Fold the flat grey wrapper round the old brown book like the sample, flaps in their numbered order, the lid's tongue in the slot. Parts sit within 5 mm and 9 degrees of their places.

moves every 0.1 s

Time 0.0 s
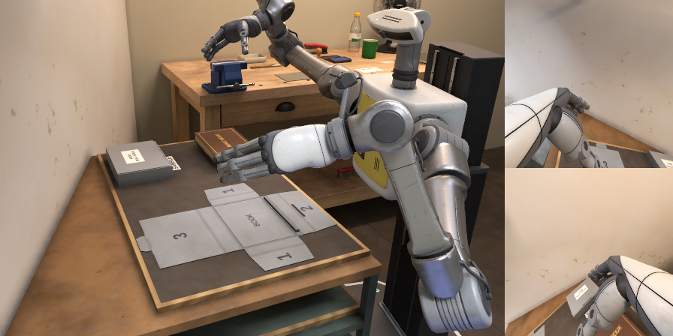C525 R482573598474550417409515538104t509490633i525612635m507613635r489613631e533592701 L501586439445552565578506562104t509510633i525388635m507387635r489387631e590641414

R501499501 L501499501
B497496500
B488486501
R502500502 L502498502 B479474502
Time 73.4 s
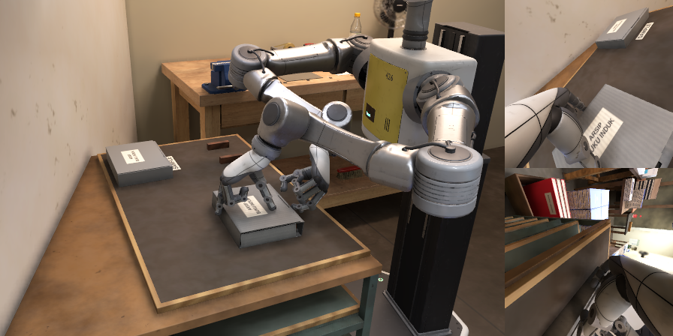C525 R523641503419557486534527410029t515520622i516582624m507547580r489543571e498584595 L498639489514599500599486502074t509510633i516388634m507453580r489457571e582590429

hold
R505494505t499496503i500504503 L499491499
R510487509t498493506i500506506 L496482497
R510474517t497488509i500509509 L492471492
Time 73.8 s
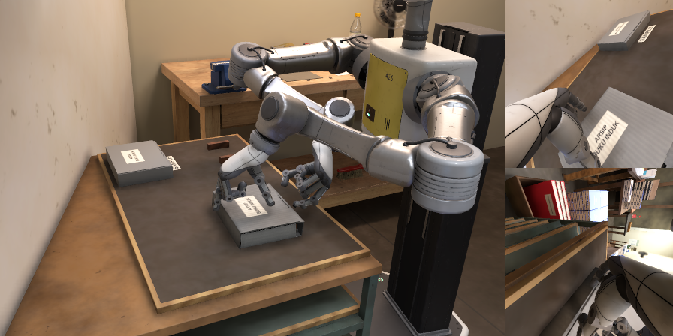C525 R525638505419557486534527410037t513514627i516588629m507547580r489543571e498582596 L496635488514599500599486502074t509510633i516388634m507453580r489457571e582588429

R508464524t497488508i500510508e494473515 L489463487
R502459528t498491505e492468523 L488459481
R497460528500500500500t498490502i500510502e494469526 L490461477
R494466524t498491500i500511500e495472527 L492467478
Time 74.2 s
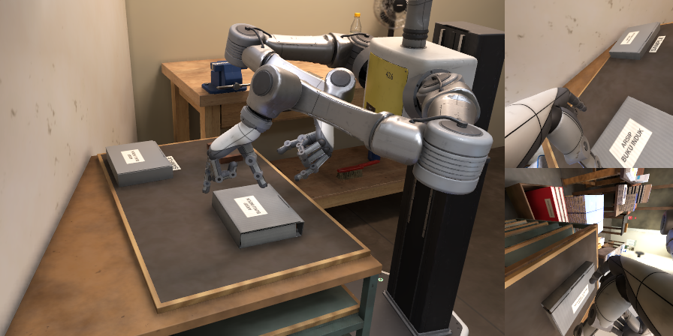C525 R526624515419557485535526410055t511502634i516599636m507547580r489543571e496571604 L492620480514599500599486502074t509510633i516388634m507453580r489457571e582579429

R494473519t498490500i500511500e497478523 L494476482
R497484511t499493499i500509499 L497486490
Rt499496499
L501499500
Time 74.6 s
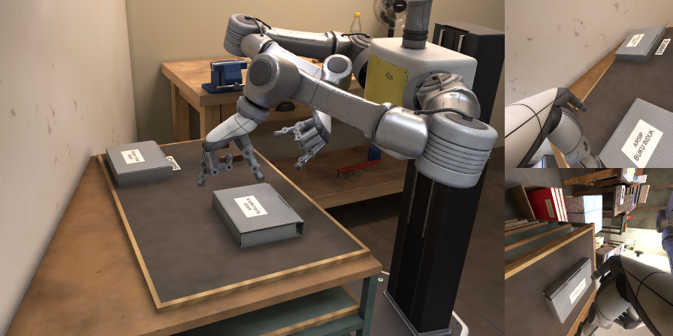C525 R524616520419557486535526410072t509491633i516611635m507547580r489543571e495564610 L490614475514599500599486502074t509510633i516388634m507453580r489457571e583576429

hold
hold
hold
hold
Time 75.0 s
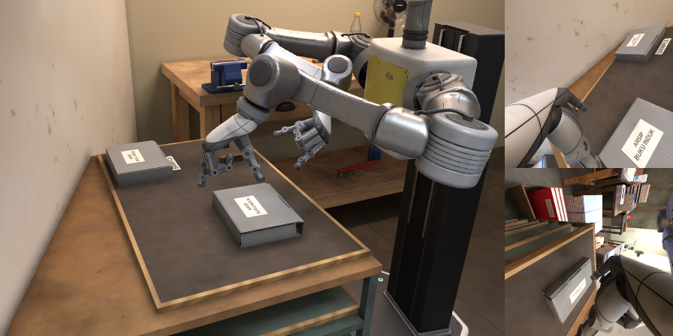C525 R524617520419557486534526410072t509490633i516611635m507547580r489543571e495564610 L490614475514599500599486502074t509510633i516388634m507453580r489457571e583576429

hold
hold
hold
hold
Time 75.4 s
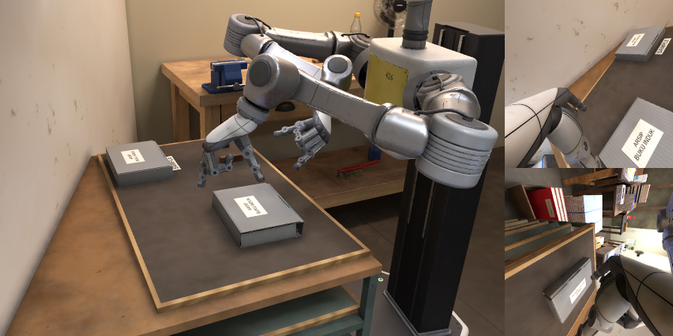C525 R524617520419557486534526410072t509490633i516611635m507547580r489543571e495564610 L490614475514599500599486502074t509510633i516388634m507453580r489457571e583576429

done
